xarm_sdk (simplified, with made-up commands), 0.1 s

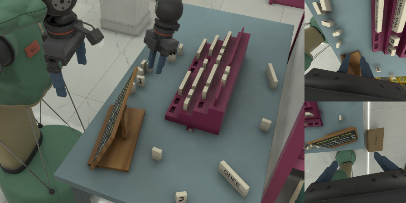R 487 -371 361, 0 0 -100, 0 -100 0, 110. L 613 -43 148, -15 -24 -96, 84 -54 0, 30. Base. Camera 813 -919 877, -17 69 -70, 97 24 0
right.set_servo_cartesian([487.2, -371.4, 360.8, -179.9, 0.1, 0.0])
right.set_gripper_position(850)
left.set_servo_cartesian([612.6, -43.2, 148.4, 179.8, 16.4, 57.1])
left.set_gripper_position(233)
base.move(0.0, 0.0, 0.0)

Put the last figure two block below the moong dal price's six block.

right.set_servo_cartesian([486.7, -371.6, 361.0, -179.9, 0.1, 0.0])
left.set_servo_cartesian([550.3, -36.0, 127.8, 180.2, 19.9, 48.1])
base.move(0.0, 0.1, 0.0)
